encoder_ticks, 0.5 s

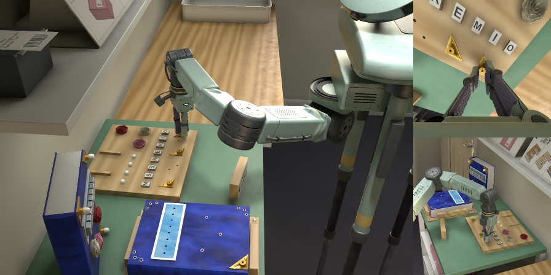R joints -49 109 83 111 69 90 -91, 667 -76 61, 0 0 -100, 47 -88 0, 12. Torso joints 606. Base. Camera 473 1080 867, 8 -81 -58, -100 -10 -1
1495,3292,2991,3311,2838,3067,1010,12,606,0,0,2048

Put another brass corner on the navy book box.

1354,3326,2846,3333,2750,3170,842,0,604,0,0,2048
